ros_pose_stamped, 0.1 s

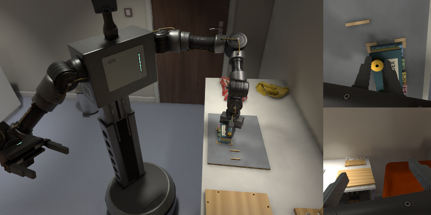R 433 -450 1304, 87 49 -7, 49 -83 27, 110. L 494 356 923, 0 0 -100, -95 -32 0, 21. Base. Camera 974 -445 1778, -64 48 -60, 64 77 -7
right_pose: {position: {x: 0.4334, y: -0.4503, z: 1.3037}, orientation: {x: -0.675, y: -0.281, z: -0.677, w: 0.082}}
right_gripper: {position: 0.1100}
left_pose: {position: {x: 0.4938, y: 0.3560, z: 0.9227}, orientation: {x: 0.812, y: -0.584, z: 0.000, w: 0.000}}
left_gripper: {position: 0.0206}
base: {forward: 0.0000, left: 0.0000, turn_left: 0.000}

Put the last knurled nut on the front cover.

right_pose: {position: {x: 0.4332, y: -0.4498, z: 1.3041}, orientation: {x: -0.675, y: -0.281, z: -0.677, w: 0.082}}
left_pose: {position: {x: 0.4934, y: 0.3569, z: 0.9227}, orientation: {x: 0.633, y: -0.774, z: 0.000, w: 0.000}}
left_gripper: {position: 0.0106}
